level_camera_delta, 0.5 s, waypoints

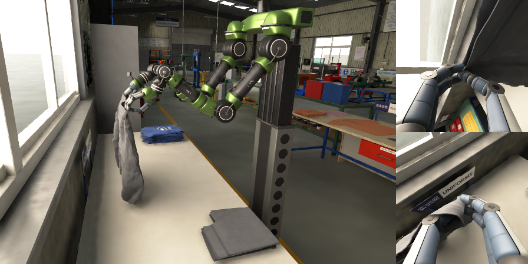R -411 249 1504, -68 70 20, 29 0 96, 0, tips 0 -4 145, 12 4 148, -12 4 146. L -304 245 1165, -78 46 -43, 31 88 37, 0, tips 0 2 140, 12 -4 144, -12 -5 144. Base. Camera 746, 1 28 96, 100 -3 0

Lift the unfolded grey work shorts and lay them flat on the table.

R499500500500501500500t500532478i500473484m500475486 L500499499500500500500t500481488i500516491m500518491 B500500500
